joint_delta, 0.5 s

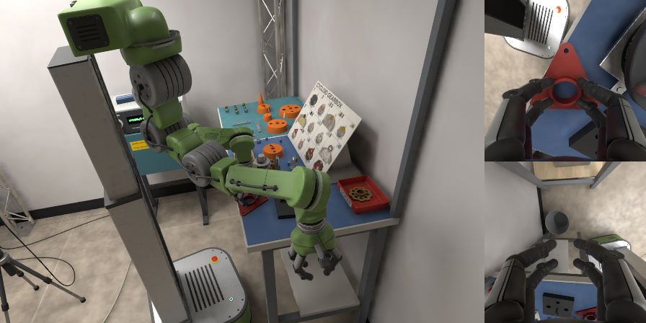R joints 64 -18 79 46 138 130 -96, 286 -576 131, 10 -2 -99, -97 24 -10, 25, tips 18 -20 146, 18 21 147, -18 21 147, -18 -20 147. L joints -59 -9 41 68 136 126 32, 286 -148 21, 0 0 -100, 96 30 0, 33, tips 19 24 146, 18 -25 146, -18 -26 146, -18 25 146. Torso joints 773. Base. Camera 9 -951 759, 27 79 -56, 92 -38 -11

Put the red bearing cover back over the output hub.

Ri500500500m500500500r500500500 L501482556506452574452485t499485495i500522492m500523491r500477492
